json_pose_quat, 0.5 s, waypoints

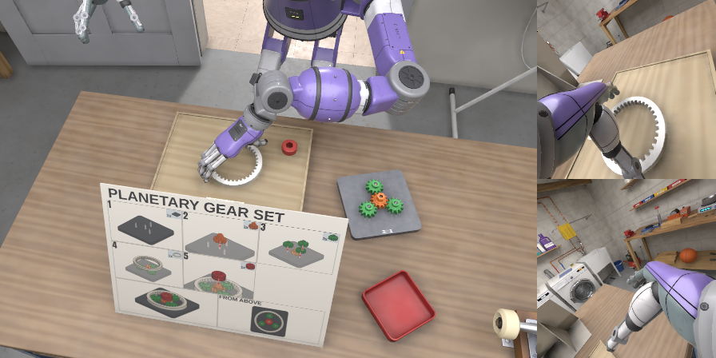R 464 -306 275, 74 41 -53, 48 -88 0, 96, tips 15 -12 123, 21 106 124, 4 106 125, -13 107 122. L 553 -23 27, 0 0 -100, -71 70 1, 96, tips 15 36 106, 21 -129 107, 4 -130 108, -13 -130 105. Base. Camera 1100 215 905, -50 -14 -85, -27 96 0
{"right": {"position": [0.464, -0.306, 0.275], "rotation": [0.120, -0.848, -0.216, -0.469], "gripper": 0.096, "thumb": [0.015, -0.012, 0.123], "index": [0.021, 0.106, 0.124], "middle": [0.004, 0.106, 0.125], "ring": [-0.013, 0.107, 0.122]}, "left": {"position": [0.553, -0.023, 0.027], "rotation": [0.002, 0.385, -0.923, -0.002], "gripper": 0.096, "thumb": [0.015, 0.036, 0.106], "index": [0.021, -0.129, 0.107], "middle": [0.004, -0.130, 0.108], "ring": [-0.013, -0.130, 0.105]}, "base": [0.000, 0.000, 0.000]}

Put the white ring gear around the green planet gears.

{"left": {"position": [0.552, -0.023, 0.015], "rotation": [0.001, 0.385, -0.923, -0.002], "index": [0.021, -0.129, 0.108], "middle": [0.004, -0.130, 0.109]}}
